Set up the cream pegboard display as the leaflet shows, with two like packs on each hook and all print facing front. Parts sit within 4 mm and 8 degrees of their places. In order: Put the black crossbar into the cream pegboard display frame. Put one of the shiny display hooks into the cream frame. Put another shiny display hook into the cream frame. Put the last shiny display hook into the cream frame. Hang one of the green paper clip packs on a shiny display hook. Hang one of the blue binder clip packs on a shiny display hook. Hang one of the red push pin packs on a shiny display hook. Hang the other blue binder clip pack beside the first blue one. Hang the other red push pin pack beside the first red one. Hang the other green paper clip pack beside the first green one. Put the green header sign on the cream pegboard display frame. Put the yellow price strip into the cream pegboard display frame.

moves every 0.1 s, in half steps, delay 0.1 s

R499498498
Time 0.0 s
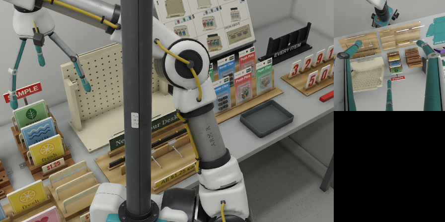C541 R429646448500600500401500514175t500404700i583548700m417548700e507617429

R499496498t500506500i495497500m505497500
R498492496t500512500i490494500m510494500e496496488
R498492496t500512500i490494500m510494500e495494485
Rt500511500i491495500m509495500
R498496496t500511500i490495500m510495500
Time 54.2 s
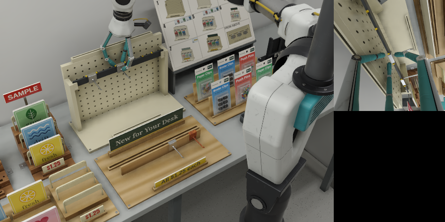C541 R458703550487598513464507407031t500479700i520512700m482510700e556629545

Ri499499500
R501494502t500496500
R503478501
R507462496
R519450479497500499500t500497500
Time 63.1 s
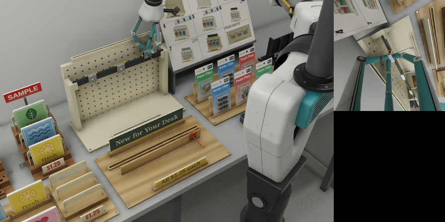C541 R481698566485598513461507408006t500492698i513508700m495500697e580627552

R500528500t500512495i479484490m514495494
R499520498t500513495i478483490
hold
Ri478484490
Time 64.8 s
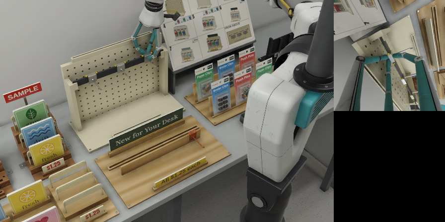C541 R481702566485598513461507408011t500490698i515510699m493501697e580629552

Rt500491501i507503500m491507502
Rt500492501i504501500m492507502
Ri500499500
Ri497498500m498503501
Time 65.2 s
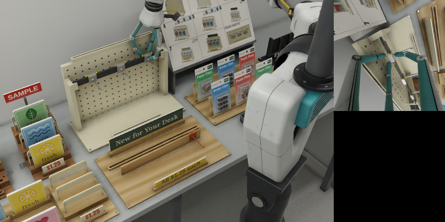C541 R481702566485598513461507408030t500480699i521513700m483508699e580629552

hold
Rt500499500
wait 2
R502478495
R507462492
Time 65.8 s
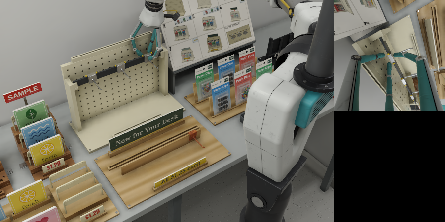C541 R481702566485598513461507408030t500478699i519511699m482510699e580629552

R524452481
R546456468t500502500i498499500m502499500
R579468452t500504500i496497500m504498500
R603482442t500504500
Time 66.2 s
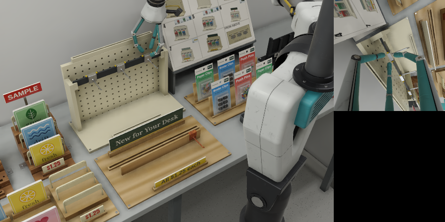C541 R484697564485598513461507408029t500479699i518511699m482510699e584627552

R621496451496502496500t500503499i495497498m505497498
R631508470491504491500t500511497i485492495m515491495
R624522511483506484500t500502499i497499499m503498499
R614536548478506478500t500506499i493496498m507496498
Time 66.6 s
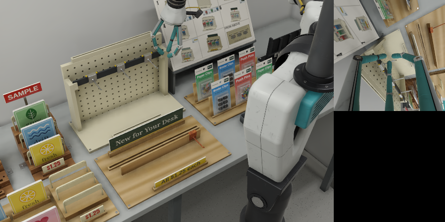C541 R501695556486598512461506408012t500486698i510506697m491506697e600626552

R599548578474508475500t500494502i508505503m491505503e536508495
R586558591474508475500e514516497
R571568583478506479500t500495502e502518499
R556574566483504484500
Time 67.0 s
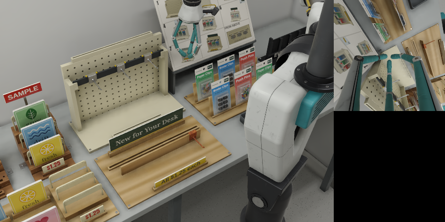C541 R520703566499600500457499410016t500485699i512507699m488507699e608628551

R539570541
R524556521496502496500
R513534507
hold
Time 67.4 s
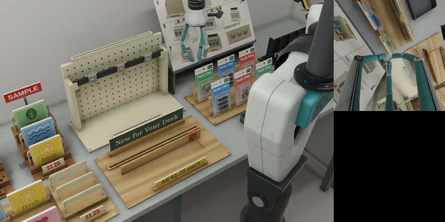C541 R528714574505599491455495411020t500484700i514508699m486508699e608632551

R501502497502500499500
hold
hold
R501498497
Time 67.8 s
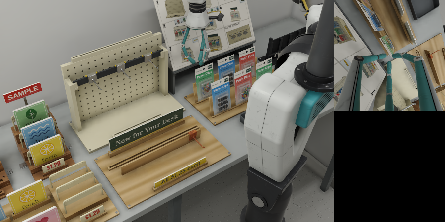C541 R528716575506599491455495411020t500484700i514508699m486508699e608632551

R503506496
R502520495
R504530494
R503534492
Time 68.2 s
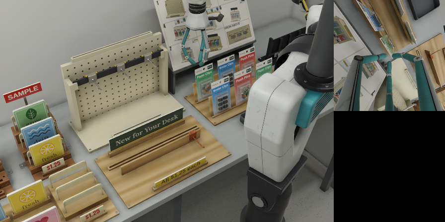C541 R528717575506599492455495411020t500484700i514508699m486508699e608633551

R504534494
R504530494
R502524495
hold
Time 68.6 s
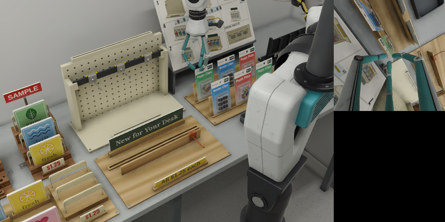C541 R529723574506599492455495411020t500484700i514508699m486508699e608635551

hold
hold
hold
Rt500505500i496498500m504498500
hold
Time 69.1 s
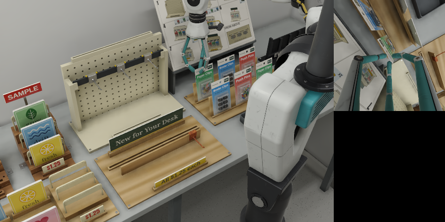C541 R529725574506599492455495411020t500484700i514508699m486508699e608636551

Rt500505500i496498500m504498500
Rt500505500i496497500m504498500
Rt500505500m504498500
Rt500505500i496497500m504498500
